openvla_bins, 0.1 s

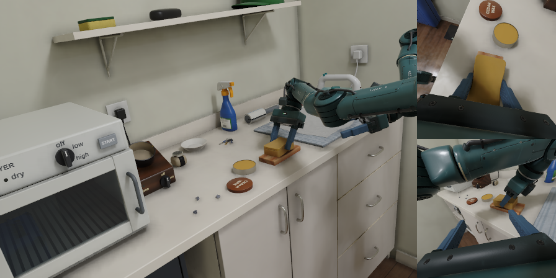R 405 -33 984, -92 34 20, 7 -36 93, 94. L 249 20 1109, -30 95 -6, -66 -16 73, 55. Camera 480, -14 -93 -35

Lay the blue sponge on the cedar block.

128 128 128 128 128 128 219 128 129 129 128 128 128 125
